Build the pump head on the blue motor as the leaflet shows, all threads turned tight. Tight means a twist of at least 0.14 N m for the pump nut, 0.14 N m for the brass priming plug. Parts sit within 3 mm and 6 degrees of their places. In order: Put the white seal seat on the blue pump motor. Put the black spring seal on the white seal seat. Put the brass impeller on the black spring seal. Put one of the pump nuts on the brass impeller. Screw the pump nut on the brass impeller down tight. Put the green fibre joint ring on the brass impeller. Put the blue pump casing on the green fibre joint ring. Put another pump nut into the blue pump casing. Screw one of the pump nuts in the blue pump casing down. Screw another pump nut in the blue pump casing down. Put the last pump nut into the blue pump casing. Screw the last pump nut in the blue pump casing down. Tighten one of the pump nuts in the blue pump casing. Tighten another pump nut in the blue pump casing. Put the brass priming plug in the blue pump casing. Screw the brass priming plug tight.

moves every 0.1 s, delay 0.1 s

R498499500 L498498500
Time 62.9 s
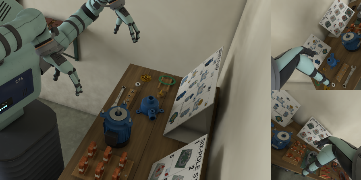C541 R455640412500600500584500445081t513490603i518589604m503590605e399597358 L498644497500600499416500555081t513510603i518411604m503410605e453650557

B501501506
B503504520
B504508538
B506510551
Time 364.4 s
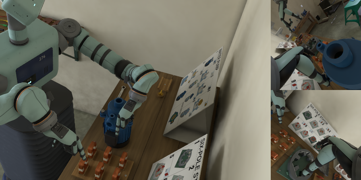C541 R462665368500600500592500461061t513489603i513589604m505536562e373635348 L502689415500600500555500584062t513512603i512411604m505464562e498684492

L499499492
L498499492
L495498493t498493502
L491498496t499492503
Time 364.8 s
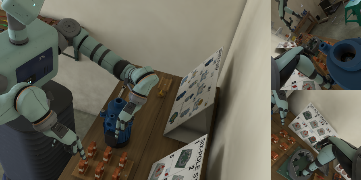C541 R463665368500600500592500461061t513489603i513589604m505536562e373636348 L501689412500600500555500584065t511516601i512411604m505464562e497682489

L489498499t502491503
L487498499t506492503
L490498498t509493503
L509499497t510497502e496498492
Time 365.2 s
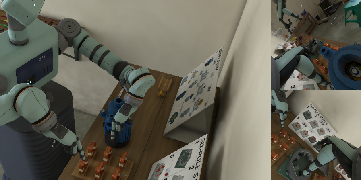C541 R462666367500600500592500461061t513489603i513589604m505536562e373635348 L497689410500600500555499584057t511507604i512411604m505464562e497683488

L525499498t502502500e498493491
L515499512t499504499
L498498526
L492498517t499503499
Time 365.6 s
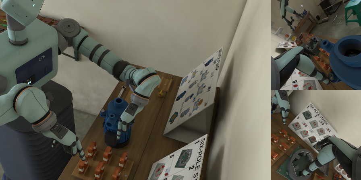C541 R462666367500600500592500461061t513489603i513589604m505536562e373636348 L503689414500600500555500584059t511509604i512411604m505464562e498684491

L494498501
L497499493
L499499492
L498499492
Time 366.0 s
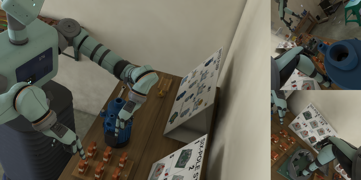C541 R462665368500600500592500461061t513489603i513589604m505536562e373636348 L502689413500600500554500584066t514516601i512411604m505464562e498683490

L495498493t499494502
L492498496t499491503
L489498499t501489504
L487498499t505488504
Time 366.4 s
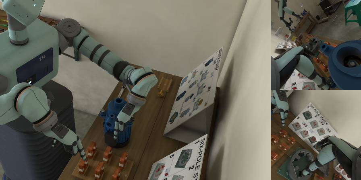C541 R463666368500600500592500461061t513489603i513589604m505536562e373636348 L500689411500600501555499584065t505515601i512411604m505464562e497683488

L490498498t509490504
L507499496t511491504
L525499497t506499501
L522499510t500504499e502498502
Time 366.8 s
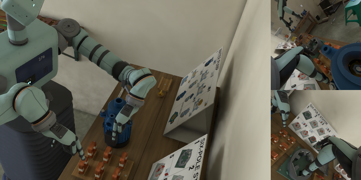C541 R462665368500600500592500461061t513489603i513589604m505536562e373636348 L503689409500600501555500584055t514505605i512411604m505464562e497681486

L510499522
L502498517
L500498507t499502499
L499498502
